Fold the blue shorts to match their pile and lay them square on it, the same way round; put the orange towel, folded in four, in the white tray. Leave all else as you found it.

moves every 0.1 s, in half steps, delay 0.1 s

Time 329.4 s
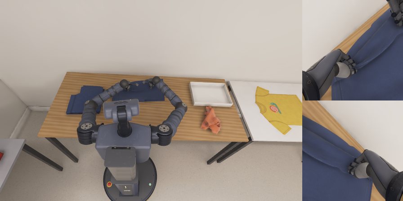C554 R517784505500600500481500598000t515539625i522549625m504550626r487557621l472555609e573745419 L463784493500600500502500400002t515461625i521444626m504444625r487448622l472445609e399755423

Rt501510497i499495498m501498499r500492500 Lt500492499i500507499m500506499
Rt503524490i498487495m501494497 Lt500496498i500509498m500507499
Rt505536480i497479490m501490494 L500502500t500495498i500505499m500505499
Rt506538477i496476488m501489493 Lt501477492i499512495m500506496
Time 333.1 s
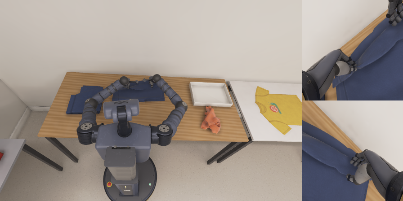C554 R517778505500600500481500598037t515521624i522573626m504572626r487573622l472575609e573743420 L463777495500600500502500400000t516456625i522445627m502450625r487453622l473451609e400752425

R501504494t500501501
R501504494
R501502496
R501502496
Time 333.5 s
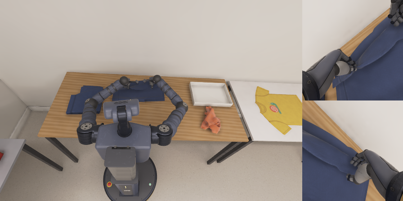C554 R518779504500600500481500598036t515521624i521572625m504572626r487573622l472575609e574743419 L463777495500600500502500400000t516456625i522445627m502450625r487453622l473451609e400752425

hold
hold
hold
R500504500
R500508500
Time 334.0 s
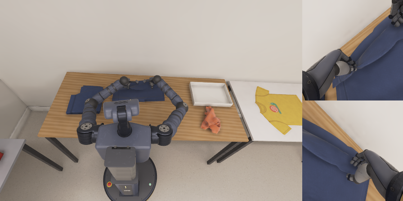C554 R518779504500600500481500598036t515522625i521572625m504572626r487573622l472575609e574744419 L463777495500600500502500400000t516456625i522445627m502450625r487453622l473451609e400752425

R500510500
R500512500
R500512498
R500512498
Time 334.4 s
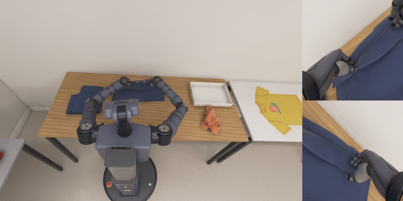C554 R518781504500600500481500598036t515522625i521572625m504572626r487573622l472575609e574745418 L463777495500600500502500400000t516456625i522445627m502450625r487453622l473451609e400752425

R500510500
R500510500
hold
hold
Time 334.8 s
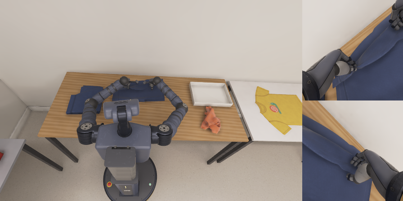C554 R518784504500600500481500598036t515522625i521572625m504572626r487573622l472575609e574746418 L463777495500600500502500400000t516456625i522445627m502450625r487453622l473451609e400752425

R500502500
hold
Rt500505499i500496500m500495499r500495500l500495500
Rt500506500m500494500
Ri500496500r500495500l500495500
Rt500504500i500495500m500495500r500494500l500495500
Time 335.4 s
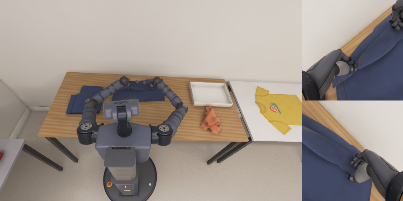C554 R518784504500600501481499598029t515525624i521569625m504569625r487569622l472571609e574746418 L463777495500600500502500400000t516456625i522445627m502450625r487453622l473451609e400752425

Rt500505500m500494500l500495500
Rt500505500i500495500m500494500r500494500l500495500
Rt500505500i500495500m500494500r500494500l500495500
Rt500506500i500495500m500494500r500494500l500495500
